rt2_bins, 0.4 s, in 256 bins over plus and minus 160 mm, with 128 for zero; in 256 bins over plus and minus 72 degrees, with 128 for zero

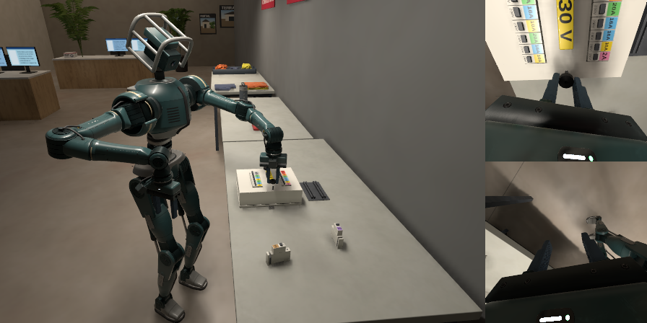R 330 -413 145, -1 -1 -100, -100 0 1, 58. L 576 2 125, 1 2 -100, 97 26 1, 27. Base. Camera 950 -1109 752, -38 82 -42, 91 42 0

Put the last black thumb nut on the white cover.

0 128 128 128 128 128 128 121 129 129 119 127 128 130 218 128 128 128
